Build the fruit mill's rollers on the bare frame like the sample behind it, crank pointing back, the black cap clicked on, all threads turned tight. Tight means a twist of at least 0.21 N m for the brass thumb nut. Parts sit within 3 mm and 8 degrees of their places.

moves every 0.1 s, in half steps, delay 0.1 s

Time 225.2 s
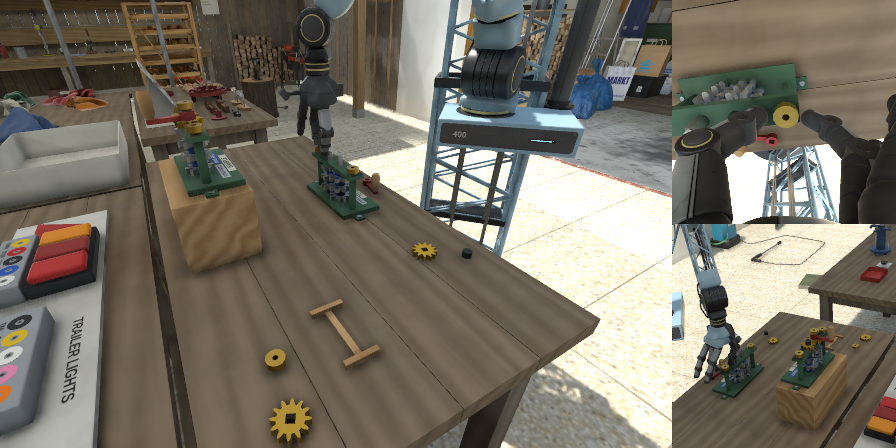C531 R490576479500600500459499591038t500469676i530618663m500530678r470615665e571423474

R500500500500404500500i500503497
R500500500500404500500r500503497
R499500502500404500500
R500500500500406500500i500501499
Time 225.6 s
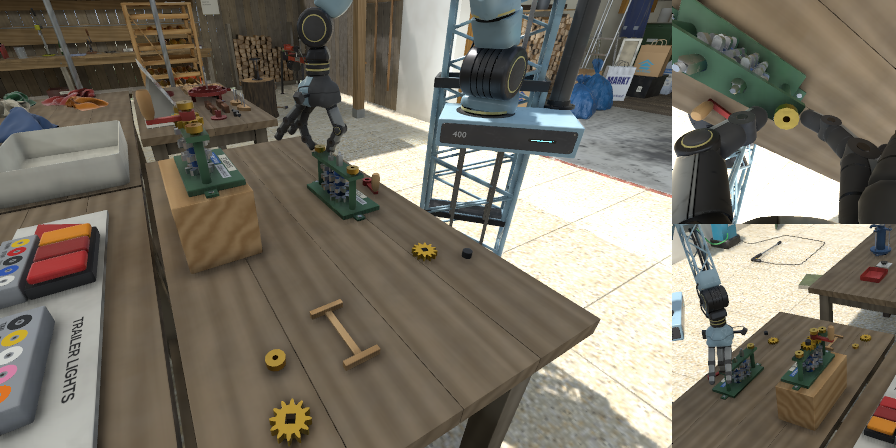C531 R490576479500600500410500543038t500469676i530624658m500530678r470624658e569421481

R500500500501406498500
R500498500501406498500
R498500499500404500500
R500500500498404499500
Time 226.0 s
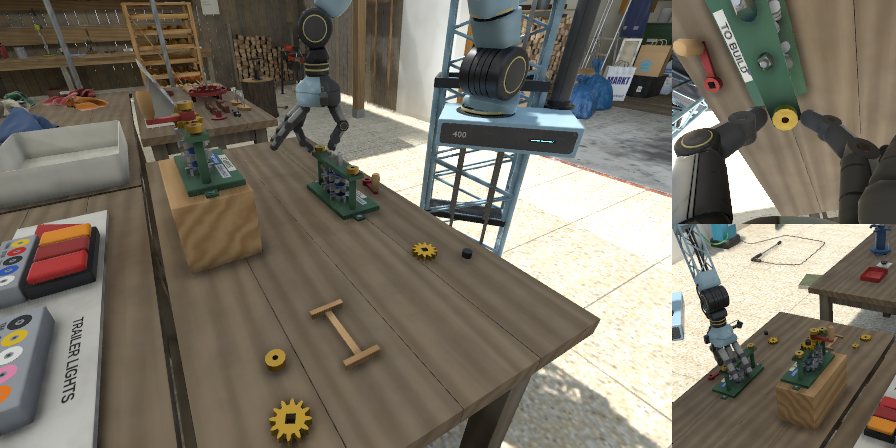C531 R490576479500600501403500476038t500469676i530624657m500530678r470625657e568421486

R500500500500406500500
R499500502500406500500
R500500500500404500500
R500500500500404500500
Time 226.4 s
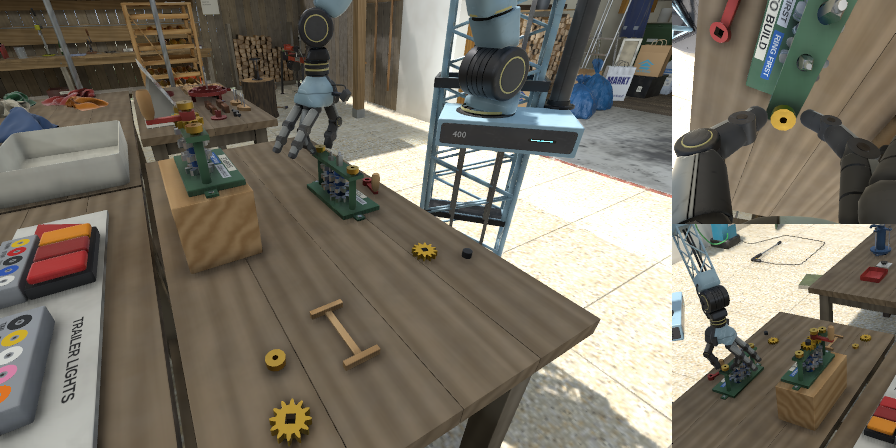C531 R490576479500600500441500420038t500469676i530624657m500530678r470625657e567420491

R498500499500406500500
R500500500500430500500
R500500500500466500500
hold
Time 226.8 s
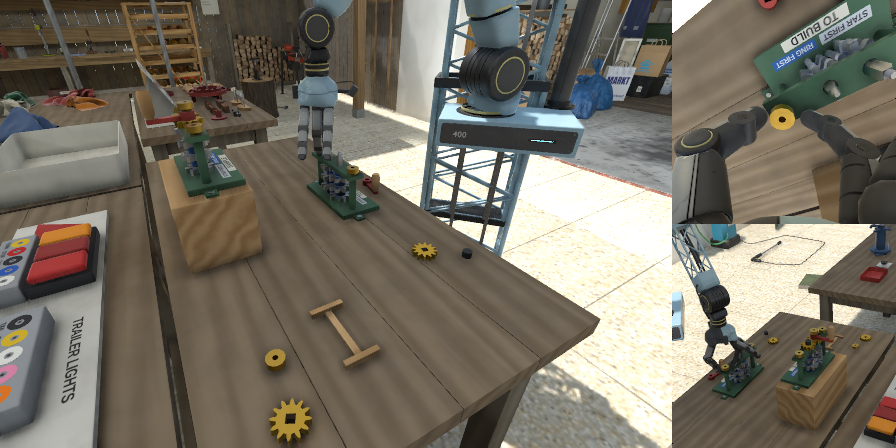C531 R490576479500600500500500400038t500469676i530624657m500530678r470625657e566420495

hold
hold
hold
R500500500500502500500t500501500m500498500
R500500500500504500500t500504500m500495500
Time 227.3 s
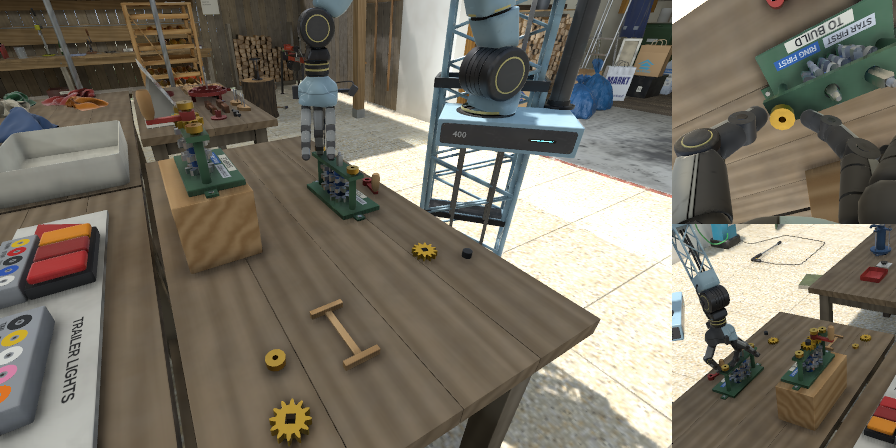C531 R490576479500600500503500400038t500469676i530624657m500530678r470625657e566420495

R500500500500506500500
Rt500504500m500495500
R500498500500504500500t500504500m500495500
R500498500500506500500t500504500m500495500
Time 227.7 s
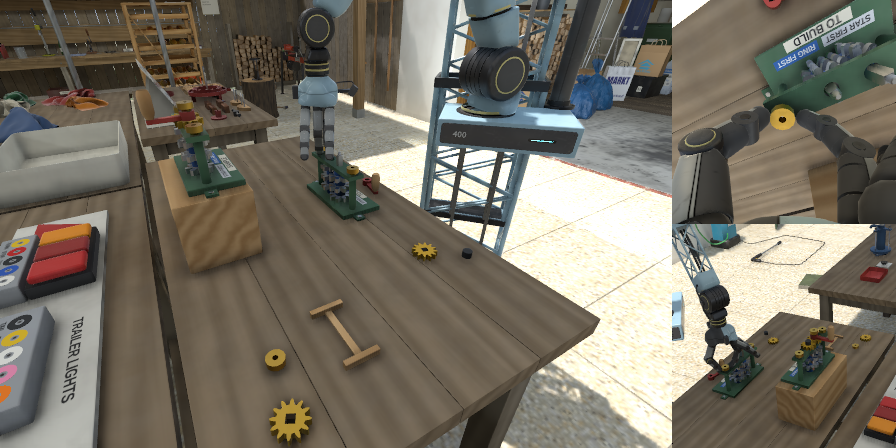C531 R490576479500600500500500400028t500472676i530624657m500524678r470625657e566420495

R500500500500512500500t500499500m500495500
R500500500500522500500t500502499m500497499
R500500500500548500500t500507498i500496504m500490496r500496504
R500500500500576500500t500513496i500493506m500483493r500493506
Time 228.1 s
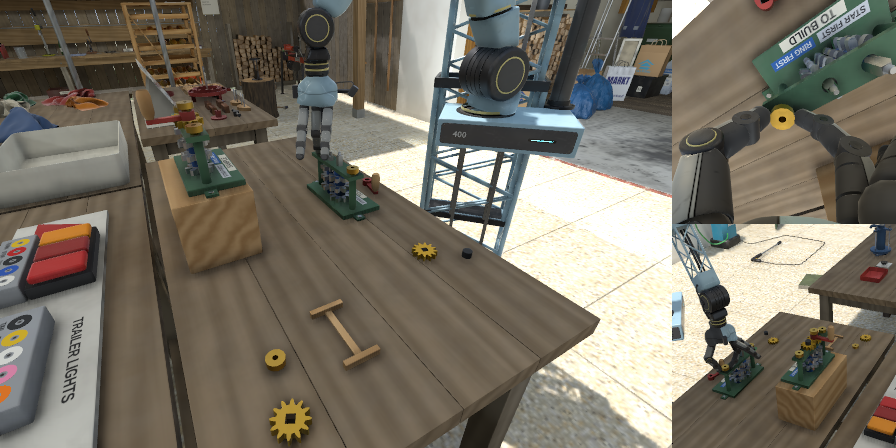C531 R490576479500600500488500401025t500473676i530624657m500521678r470625657e566420494

R500500500500592500500t500513496i500493506m500481492r500493506
R502500501500596500500t500513496i500492506m500480493r500492506
R502500501500596500500i500492506r500492506
R502498501500594500500i500492506m500480492r500492506
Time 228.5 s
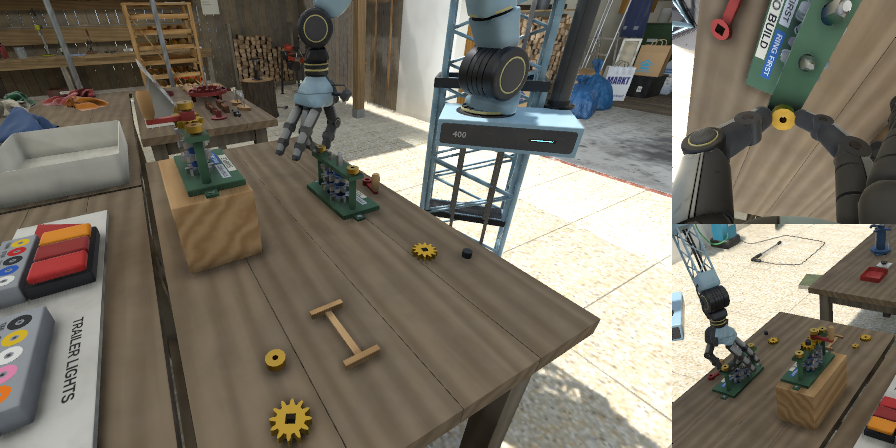C531 R490576479500600500430500429022t500475675i530616664m500521678r470616664e567420490

R503500499500594500500i500492505r500492505
R503500499500594500500i500492505r500492505
R504498500500594500500i500492505r500492505
R504500500500594500500i500492505r500492505
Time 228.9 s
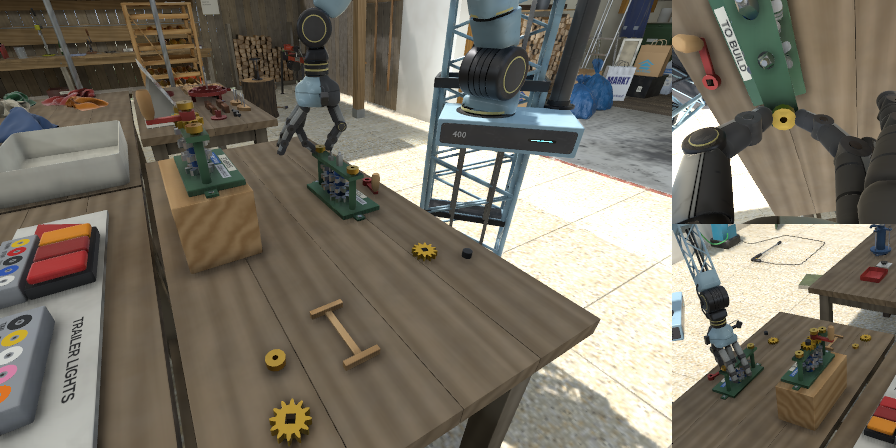C531 R490576479500600500401500489022t500476675i530606671m500521678r470606671e568421486

R504500500500594500500
R504498500500596500500
R504500500500598500500
R504500500500598500500
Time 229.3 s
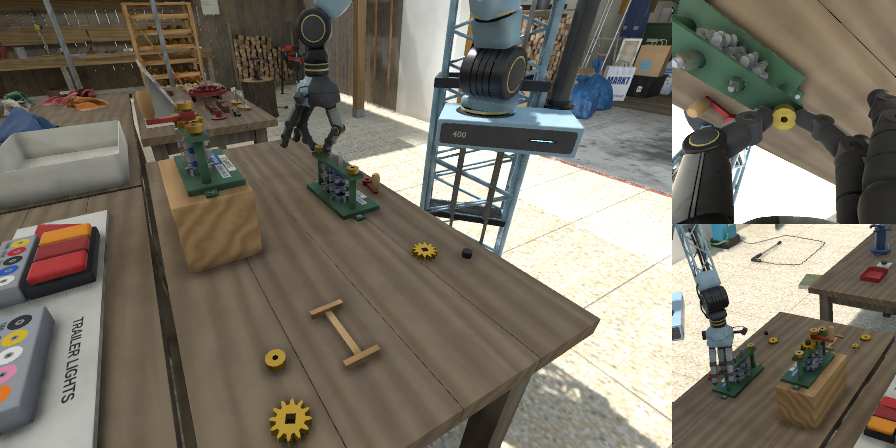C531 R490576479499600500416499554022t500476675i530599675m500522678r470599675e569422480

R504498500498598499500
R504498500498600499500
R505500498501600498500
R505500498501598498500e511514450
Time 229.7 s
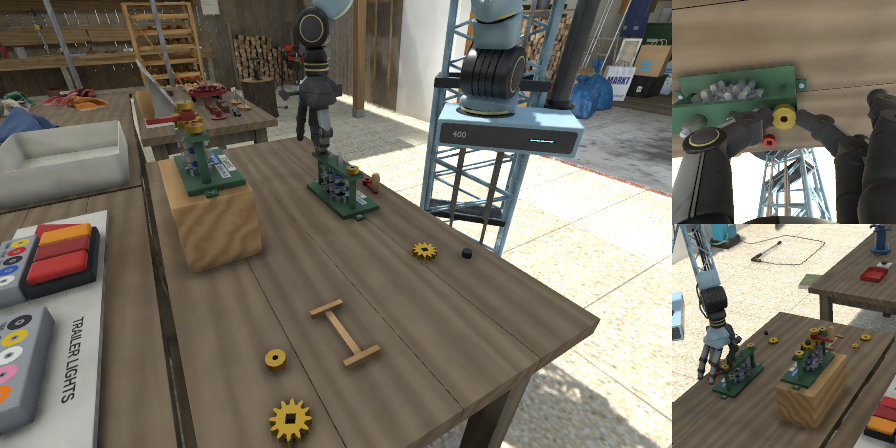C531 R490576479499600500472500596022t500476675i530599675m500522678r470599675e570423474

R505498498500600500500
R507498499500602500500
R505500498500604500500
R505500498498602499500
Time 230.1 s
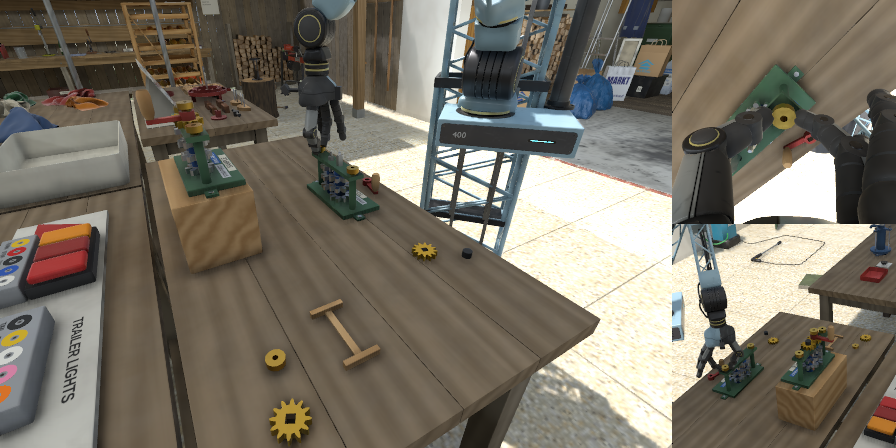C531 R490576480500600500543500590022t500476675i530599675m500521678r470599675e572426464

R505498498498574499500
R505498498501534498500
hold
hold
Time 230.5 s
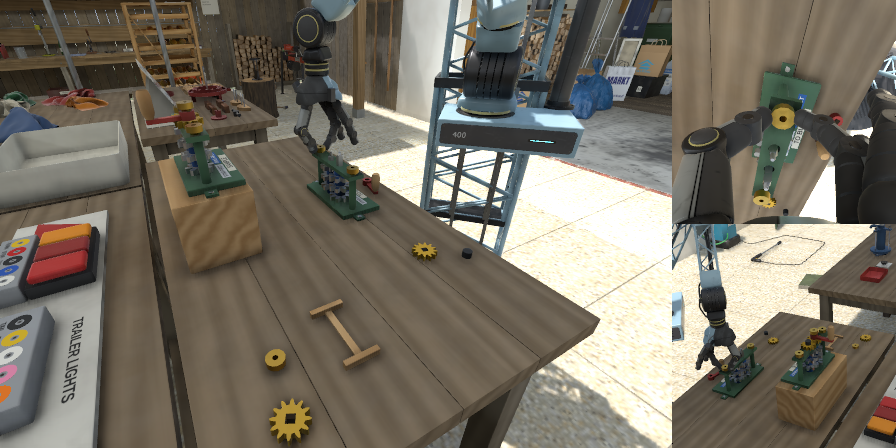C531 R490576480500600501577500564022t500475676i530599675m500520678r470599675e573430456

R503498497498496499500t500511496m500482493
R503498497498494499500t500505498m500492497
R503498497500488500500t500499500m500500501
R504500495500476500500m500501500
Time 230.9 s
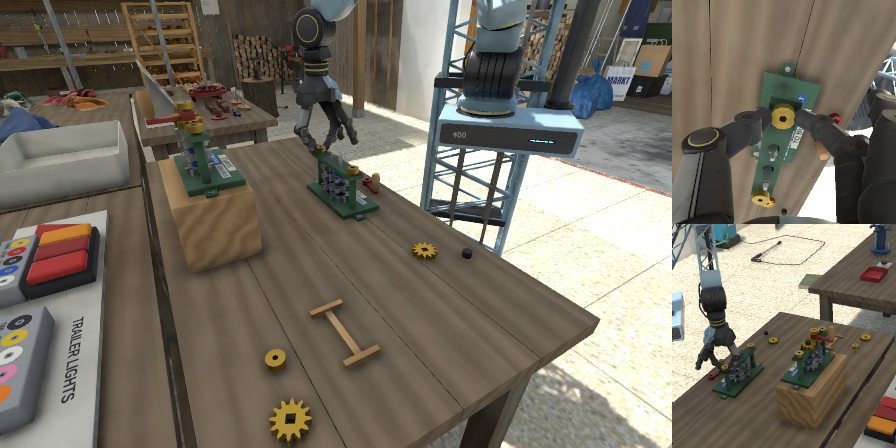C531 R490576480500600500576500565023t500475676i530599675m500521678r470599675e573430456

R503500497500446500500
R502500501500414500500t500499500m500500499
R500500500500398500500t500498500m500501500
R500500500500394500500t500494500i500505497m500506500r500505497
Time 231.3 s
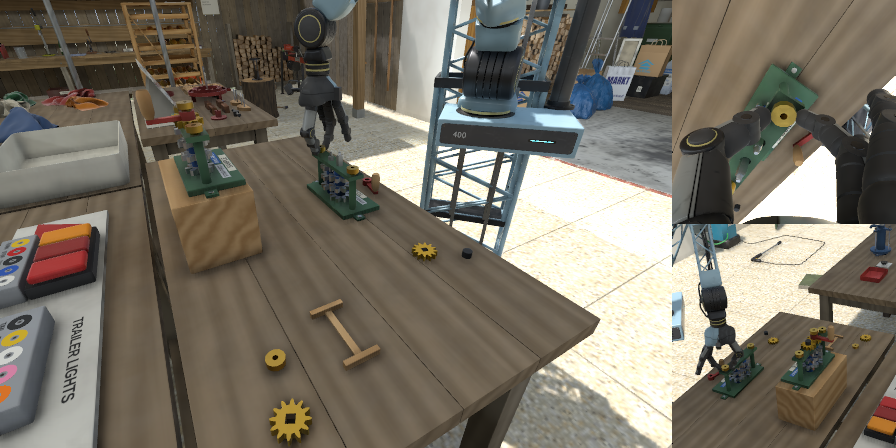C531 R491576479500600500540500592027t500473676i530599675m500523678r470599675e573427461

R498500499500396500500t500495500i500514491m500506499r500514491
R498498499500398500500t500497500i500515491m500505499r500515491
R500498500500400500500i500515490m500502500r500515490
R500500500500400500500i500512491r500512490
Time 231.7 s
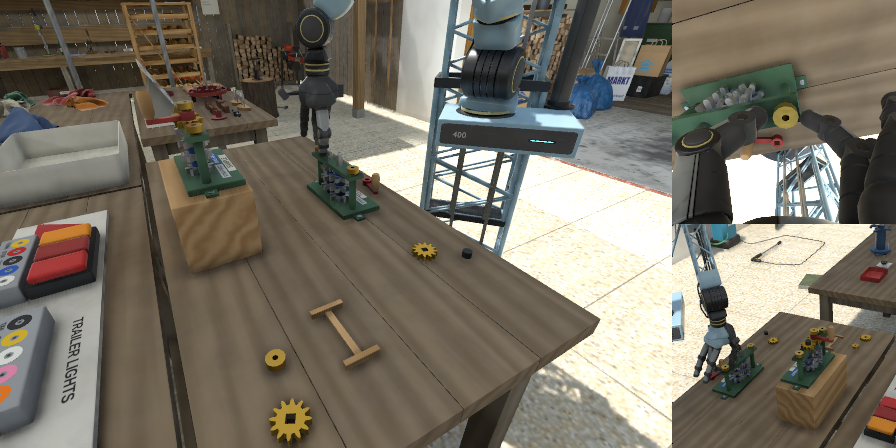C531 R490576479500600501467499594038t500468676i530613666m500529678r470613667e571424471

R500500500499402497500i500507494
R500500500501404498500i500505495m500499500r500505496
R500500500500404500500i500504496
R502500501500404500500
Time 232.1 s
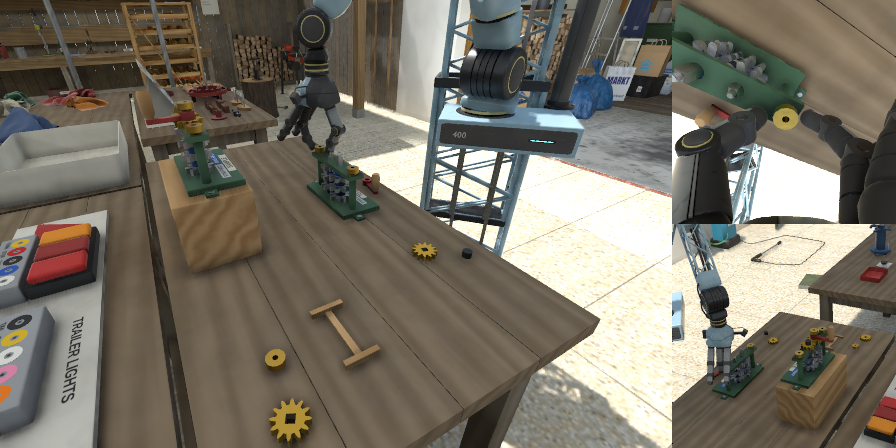C531 R490576479500600501414500550038t500468676i530620662m500529678r470619662e569422478

R499498502498406499500i500503497r500505496
R500500500498406499500i500503497
R500500500500406500500i500503497
R500500500500404500500i500503497
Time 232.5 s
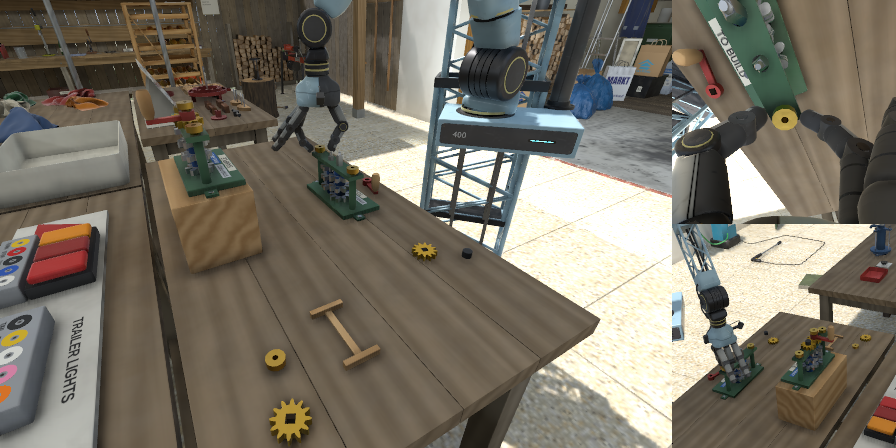C531 R490576479500600500401500484037t500468676i530618663m500529678r470624658e568421485

R500500500500404500500i500503497
R499500502500406500500
R500500500500406500500
R498500499500404500500
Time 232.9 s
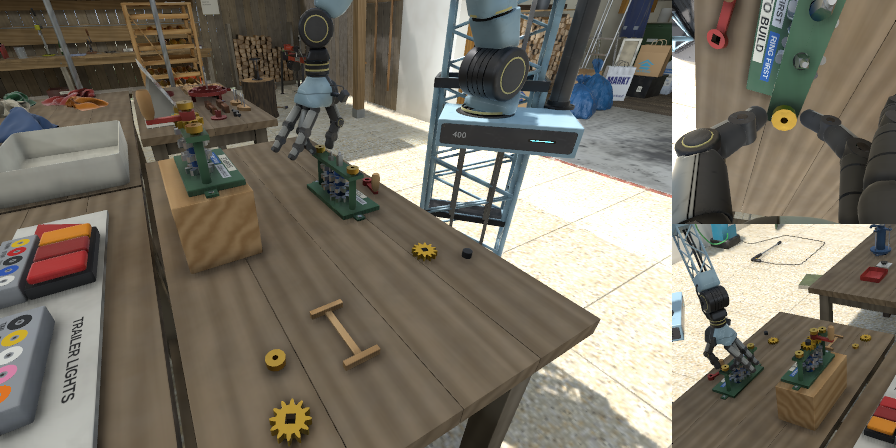C531 R490576479500600500434500425037t500468676i530616665m500529678r470625657e567421489

R498500499500404500500i500506495
R500500500500406500500
R500500500500430500500
R499500502500466500500i500505496
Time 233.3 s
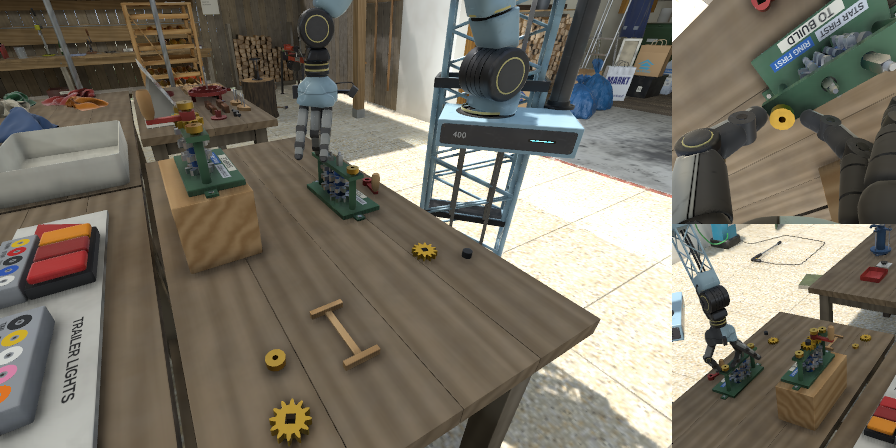C531 R490576479500600500496500400037t500468676i530618663m500529678r470625657e566420494

Ri500505496
Ri500505496
Ri500504496
Rt500504500m500496500
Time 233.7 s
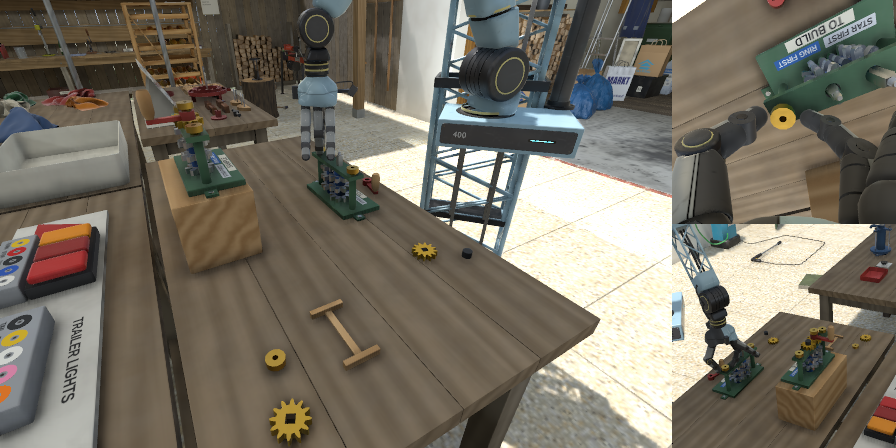C531 R490576479500600500503500400037t500468676i530623659m500529678r470625657e566420495

R501500498500504500500t500505500i500502498m500495500
Rt500505500m500495500
R500500500500506500500t500505500m500495500
R500500500500506500500t500500499m500495500
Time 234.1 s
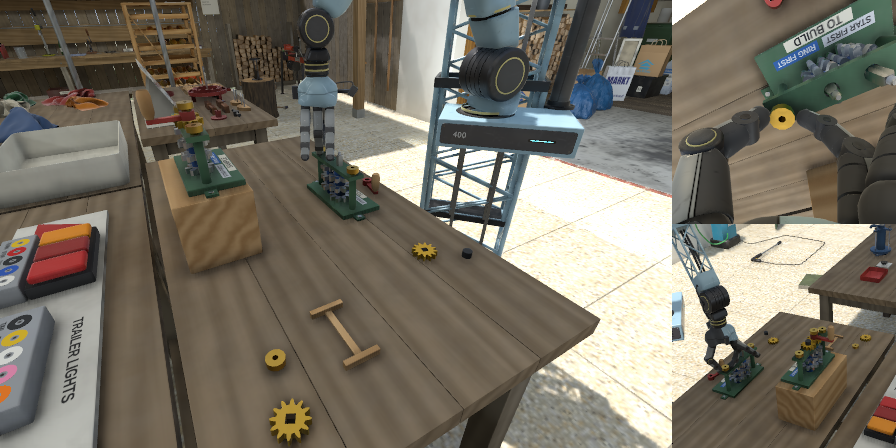C531 R490576479500600500502500400028t500472676i530621660m500524678r470625657e566420495

R500500500500506500500t500499500m500495500
R500500500500508500500t500501500m500499500
R502498501500514500500t500508498i500502498m500493497r500497502
R502500501500536500500t500513496i500498502m500486494r500493506
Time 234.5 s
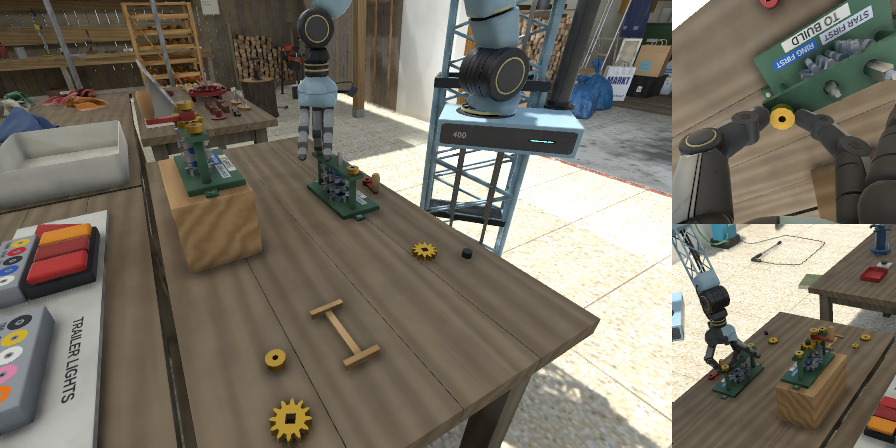C531 R490576479500600500496500400026t500472676i530621660m500521678r470625657e566420494

R500500500500568500500t500515495i500494505m500481492r500493506
R500500500500588500500i500492506r500492506
R502498501500594500500i500492506m500481493r500492506
R503498499500594500500i500493505r500492506
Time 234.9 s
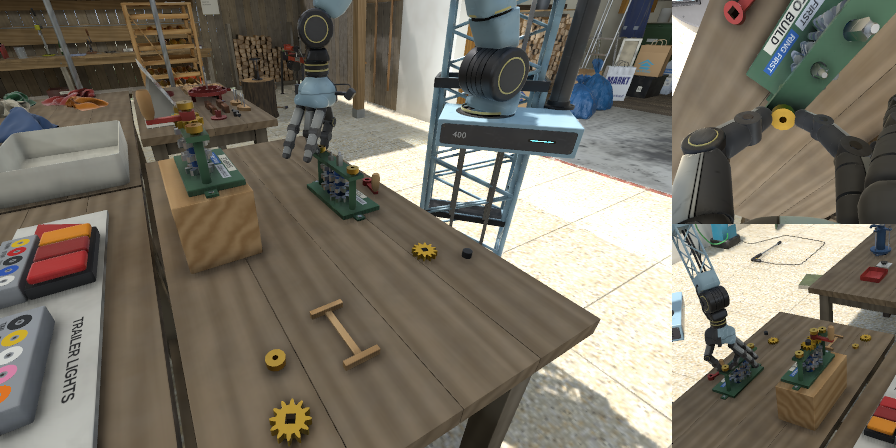C531 R490576479500600500449500414022t500475675i530614666m500520677r470615664e566421492

R503498499500596500500i500493505r500492505
R503498499500596500500m500480492r500492505
R503498499500594500500i500497502r500492505
R503498499500594500500t500512496i500500499r500492505
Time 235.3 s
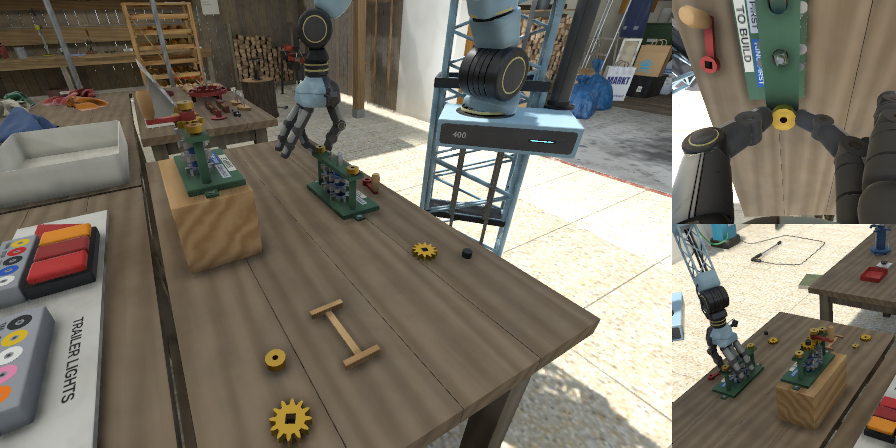C531 R490576479500600500406500466022t500476675i530607671m500521678r470606671e568421487

R503498499500594500500
R504498500500594500500i500498501r500497501
R504498500500594500500i500493504
R504498500500596500500i500492504r500499500
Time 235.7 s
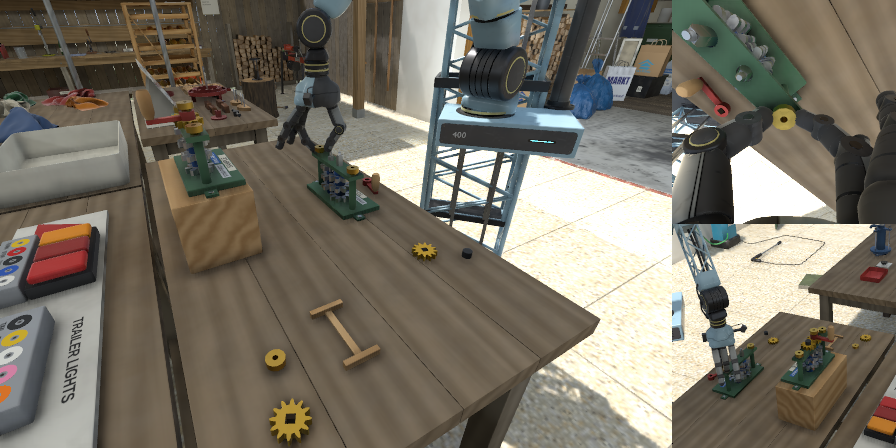C531 R490576479499600500405499532022t500476675i530606671m500521678r470599675e569422482

R504498500500598500500i500495502r500497501
R504498500498600499500i500496502r500496502
R505498498498600499500i500495502
R505498498501600498500
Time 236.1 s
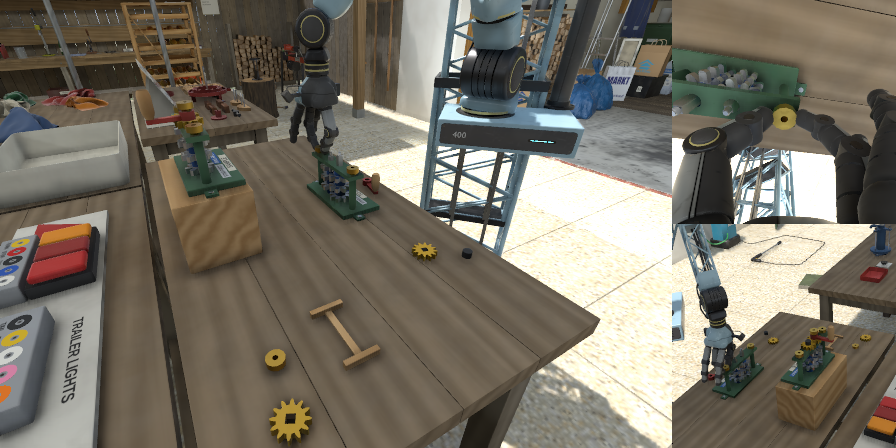C531 R490576479499600500449500586022t500476675i530598675m500522678r470596676e570423476

R505498498501598498500
R505498498500600500500
R505498498500602500500
R505498498500602500500
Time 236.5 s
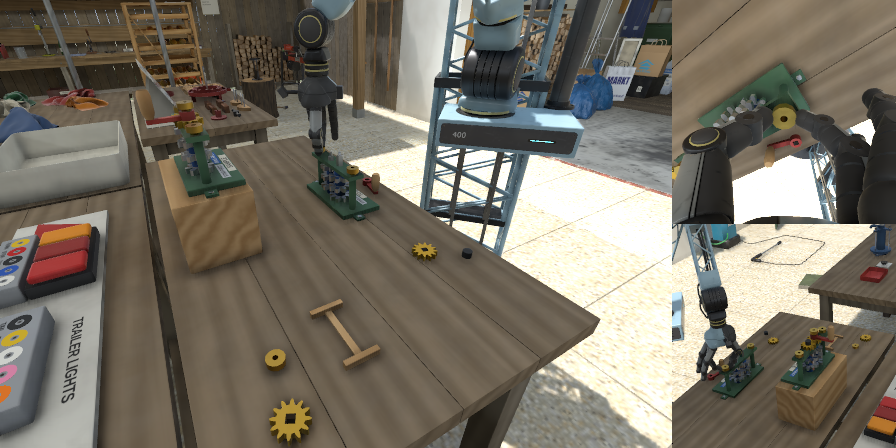C531 R490576479500600500519500598022t500476675i530594676m500522678r470595676e571425468

R505498498498602499500
R505498498498588499500
R503498497500550500500
R503498497500516500500
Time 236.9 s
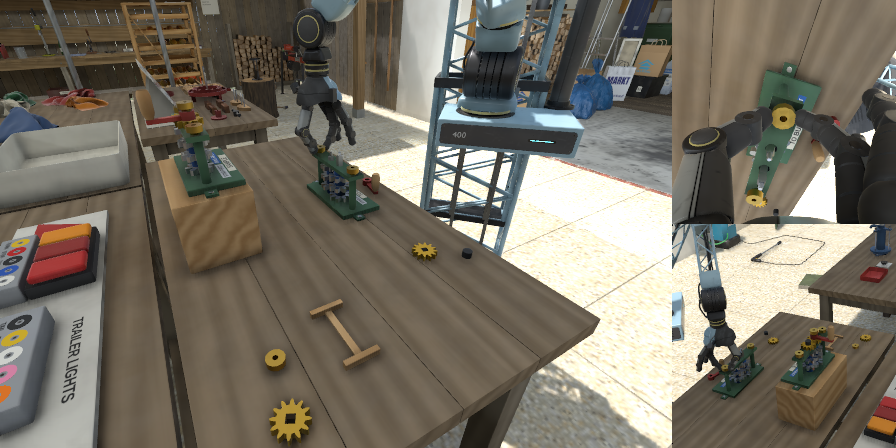C531 R490576480500600500575500566022t500476676i530594676m500521678r470595677e573429458

hold
hold
Rt500507498m500487496
R503498497500494500500t500501500m500498500
R503498497500488500500t500499500m500501500
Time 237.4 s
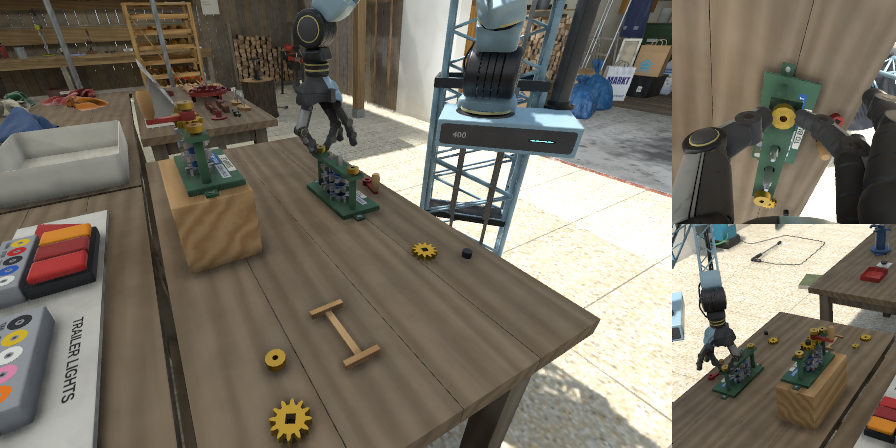C531 R490576480500600500577500564022t500475676i530594676m500521678r470595677e573429457

R503500497501476498500
R503500499501444498500t500499499m500500499
R500500500500414500500m500501500
R500498500498398499500t500496500m500504500
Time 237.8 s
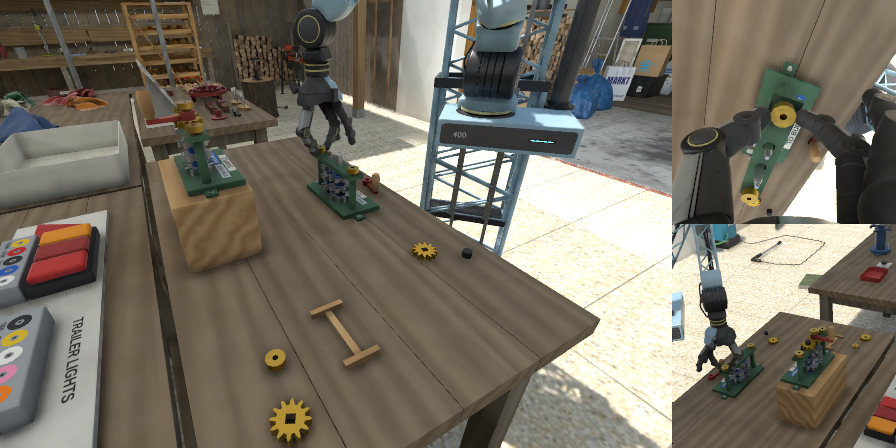C531 R490576479500600501563499578026t500473676i530594676m500523678r470595677e573428459

R500500500500396500500t500494500i500514493m500506500r500513493
R500500500500396500500t500495500i500517491m500506499r500518490
R500500500500398500500t500498500i500517490m500503500r500519489
R499498502500400500500i500516489r500516489
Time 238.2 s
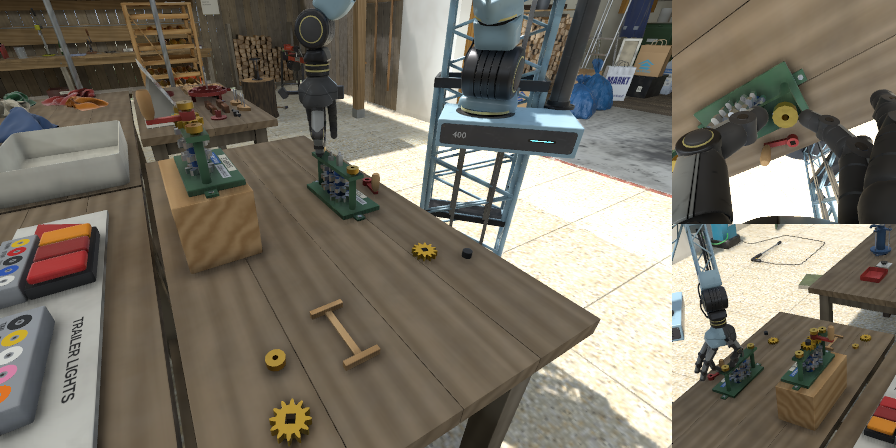C531 R490576479500600501494499600036t500469676i530605671m500529678r470605671e571424470

R500500500500402500500i500514490r500511491
R500500500498402499500i500510492m500499500
R500500500498402499500r500505496
R498500499500404500500i500502498r500503497
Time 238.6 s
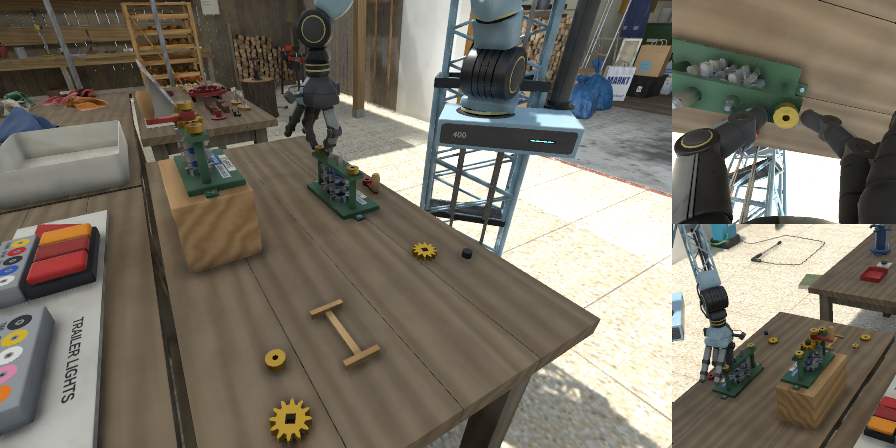C531 R490576479500600500430500571038t500468676i530623659m500530678r470619662e570422477

R500498500500406500500i500503497
R500500500500406500500r500505496
R499500502500404500500r500503497
R500500500500404500500i500504496
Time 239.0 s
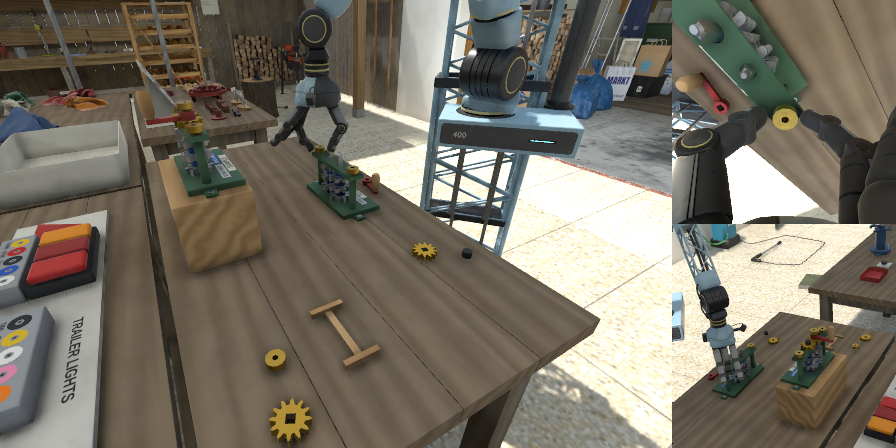C531 R490576479500600500400500510038t500468676i530622659m500529678r470619662e568421484

R501498498500406500500r500505496
R500500500500406500500r500503497
R500500500500404500500
R500500500500404500500r500505496
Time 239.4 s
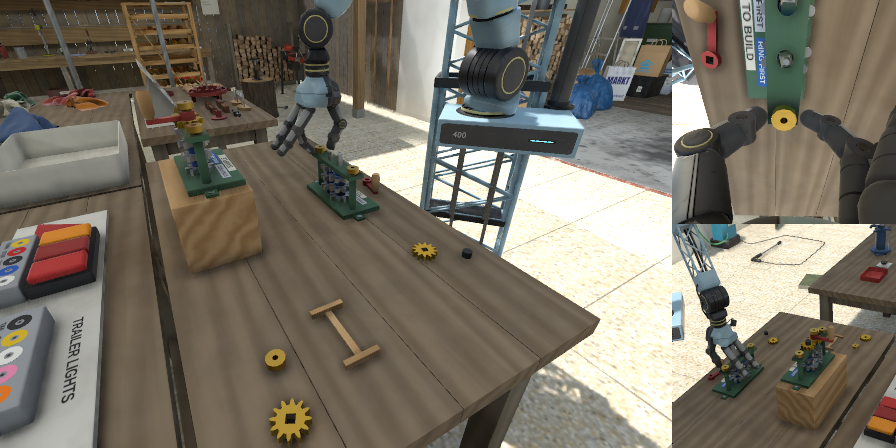C531 R490576479500600500417500444038t500468676i530622659m500529678r470620662e567421489

R500500500500406500500r500505496
R500500500500406500500
R500500500500406500500r500505496
R500500500500428500500
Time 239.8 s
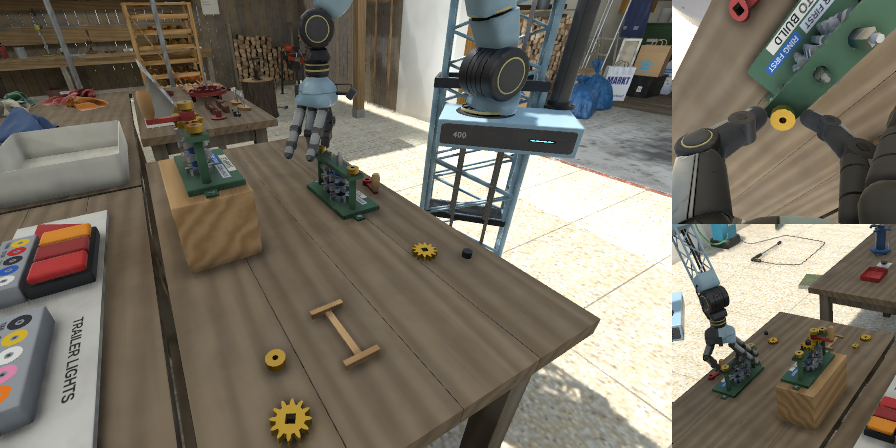C531 R490576479500600500471500404038t500468676i530622659m500529678r470622660e566420493

R500500500501466498500
hold
R500500500500500500500
hold
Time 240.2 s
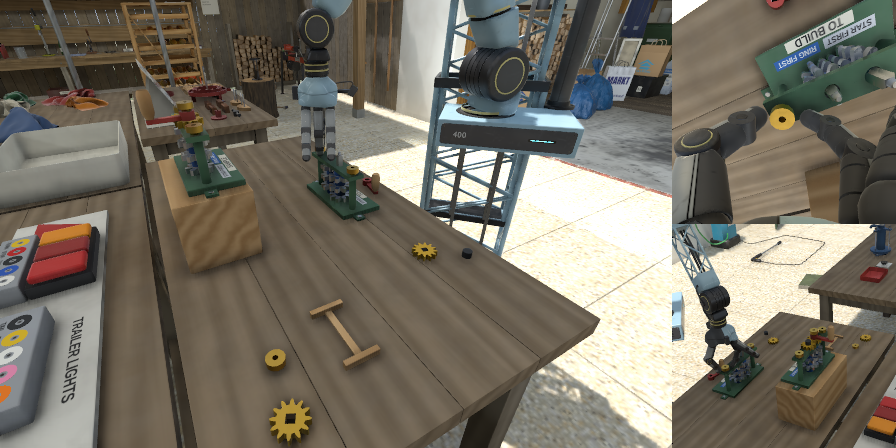C531 R490576479500600500504500400038t500468676i530622659m500529678r470623659e565421495

Ri500503497
R498500499500502500500t500503500m500496500
R500500500500504500500t500505500m500495500
R500500500500506500500i500503497m500495500
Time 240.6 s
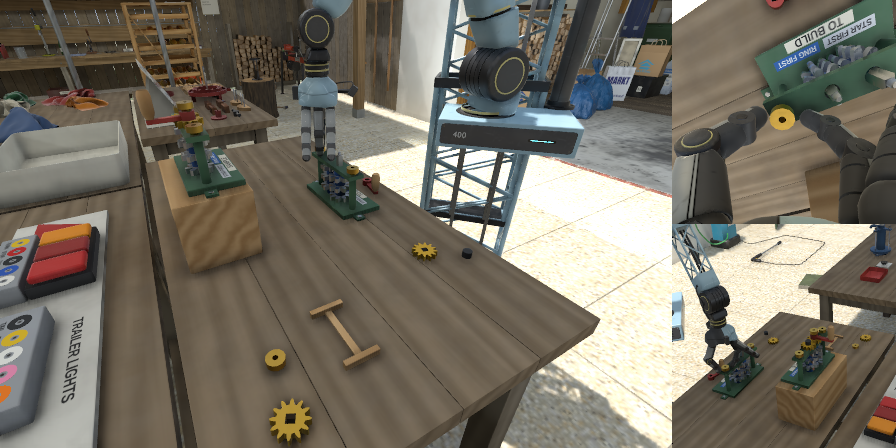C531 R490576479500600500503500400036t500469676i530622660m500528678r470623659e566420495

Rt500504500m500495500
R500500500500504500500t500504500m500495500
R500500500500504500500t500499500m500495500
R500500500500510500500t500501500m500499500
